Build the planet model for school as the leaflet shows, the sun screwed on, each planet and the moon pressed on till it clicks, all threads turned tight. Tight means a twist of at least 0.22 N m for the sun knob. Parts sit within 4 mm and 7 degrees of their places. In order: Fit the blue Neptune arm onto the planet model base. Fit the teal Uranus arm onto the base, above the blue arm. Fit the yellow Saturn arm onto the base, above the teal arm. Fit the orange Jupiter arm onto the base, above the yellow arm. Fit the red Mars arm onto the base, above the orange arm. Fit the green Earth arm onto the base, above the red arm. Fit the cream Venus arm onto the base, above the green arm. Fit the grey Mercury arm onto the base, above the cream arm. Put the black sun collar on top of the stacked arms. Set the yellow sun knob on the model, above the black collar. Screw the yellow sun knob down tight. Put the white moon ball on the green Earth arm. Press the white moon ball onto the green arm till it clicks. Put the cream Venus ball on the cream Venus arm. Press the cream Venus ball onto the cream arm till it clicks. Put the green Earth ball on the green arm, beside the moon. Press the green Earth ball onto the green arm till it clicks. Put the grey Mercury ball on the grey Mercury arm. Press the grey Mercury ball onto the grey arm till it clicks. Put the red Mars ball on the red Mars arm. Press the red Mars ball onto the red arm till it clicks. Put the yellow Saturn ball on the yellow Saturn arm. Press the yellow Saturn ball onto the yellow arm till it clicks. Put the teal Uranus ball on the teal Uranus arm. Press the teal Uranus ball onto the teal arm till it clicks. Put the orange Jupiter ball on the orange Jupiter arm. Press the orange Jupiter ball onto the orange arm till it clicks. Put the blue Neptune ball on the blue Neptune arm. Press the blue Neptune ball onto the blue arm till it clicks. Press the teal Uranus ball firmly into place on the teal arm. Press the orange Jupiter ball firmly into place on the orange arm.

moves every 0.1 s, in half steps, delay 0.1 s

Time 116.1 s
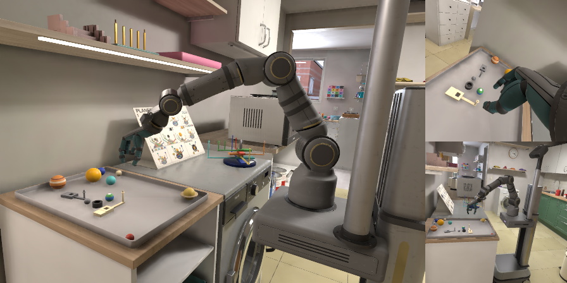C510 R438555430489597478412500548022t513515604i513563606m506536562e541483436

R449600431500486500500
R464582451501490502500
R478560473501494502500
R490536486
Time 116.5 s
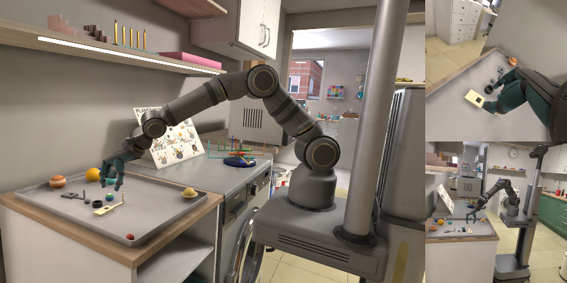C510 R431569420490597478409500542022t513515604i513563606m506536562e531492432

hold
hold
hold
hold
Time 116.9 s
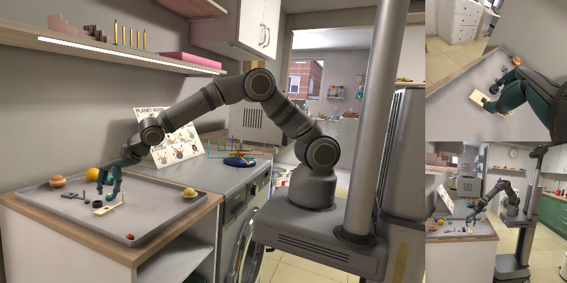C510 R430572419490597478409500541022t513515604i513563606m506536562e530493431

R501500502
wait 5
R501498504
hold
hold
hold
R503506503
R503514503
